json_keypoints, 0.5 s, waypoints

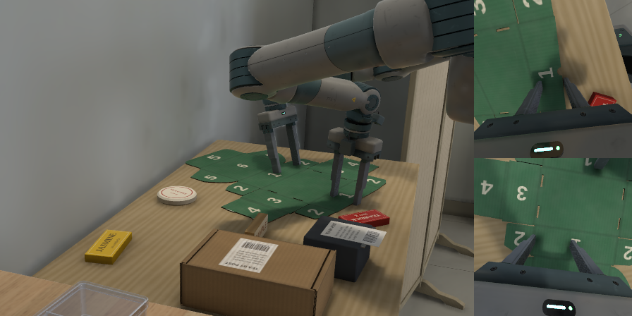R 663 -152 18, -29 -1 -96, -2 100 0, 90. L 412 -66 15, 7 0 -100, -100 -2 -7, 57. Base. Camera -303 1220 573, 61 -73 -31, -76 -65 3
{"right": {"points": [698.5, -151.3, 132.4, 664.3, -206.9, 17.7, 662.4, -97.1, 17.6]}, "left": {"points": [403.5, -66.5, 134.6, 374.3, -66.7, 12.1, 450.6, -65.3, 17.8]}, "base": [0.0, 0.0, 0.000]}

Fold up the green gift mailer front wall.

{"right": {"points": [698.1, -150.5, 124.5, 664.4, -206.3, 9.8, 661.5, -96.5, 9.8]}, "left": {"points": [411.0, -66.1, 134.7, 383.1, -66.2, 12.0, 459.0, -65.1, 18.3]}, "base": [0.1, -0.1, 0.000]}
